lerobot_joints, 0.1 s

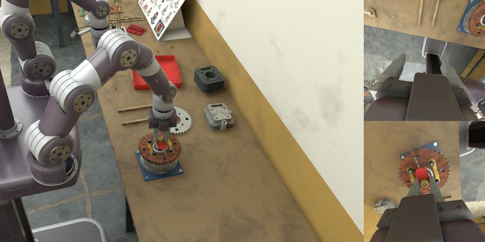R joints -21 32 17 100 1 31 120, 429 -44 140, 0 1 -100, -99 16 0, 28. L joints 8 -14 12 133 0 49 -8, 279 220 307, 1 0 -100, 0 -100 0, 94. Torso joints 793. Base. Camera 87 -997 1199, 29 66 -69, 94 -32 9
{"right_j1.pos": -21.3, "right_j2.pos": 32.1, "right_j3.pos": 16.9, "right_j4.pos": 100.2, "right_j5.pos": 0.6, "right_j6.pos": 30.6, "right_j7.pos": 120.2, "right_grip.pos": 30, "left_j1.pos": 7.8, "left_j2.pos": -13.8, "left_j3.pos": 11.7, "left_j4.pos": 132.7, "left_j5.pos": -0.2, "left_j6.pos": 49.0, "left_j7.pos": -7.7, "left_grip.pos": 100, "t1.pos": 792.9, "forward.pos": 0.0, "left.pos": 0.0, "turn_left.pos": 0.0}

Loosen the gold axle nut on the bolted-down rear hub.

{"right_j1.pos": -21.4, "right_j2.pos": 31.9, "right_j3.pos": 17.2, "right_j4.pos": 100.1, "right_j5.pos": 0.5, "right_j6.pos": 30.6, "right_j7.pos": 142.9, "right_grip.pos": 30, "left_j1.pos": 7.8, "left_j2.pos": -13.9, "left_j3.pos": 11.7, "left_j4.pos": 132.7, "left_j5.pos": -0.2, "left_j6.pos": 49.0, "left_j7.pos": -7.7, "left_grip.pos": 100, "t1.pos": 792.9, "forward.pos": -0.1, "left.pos": 0.1, "turn_left.pos": 0.0}
